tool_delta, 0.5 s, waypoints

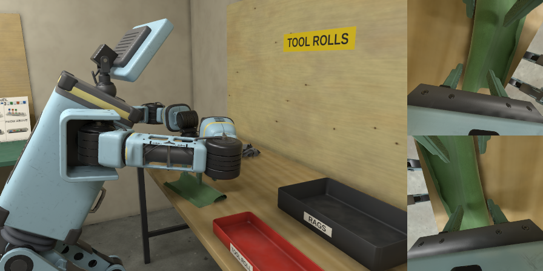R 1 446 1138, -10 98 16, 85 0 52, 56. L -53 448 1233, 8 98 -16, -86 -1 -51, 56. Base. Camera 501, -1 24 97, 100 2 0

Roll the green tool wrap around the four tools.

R497500523 L497500523500500500497 B500500500
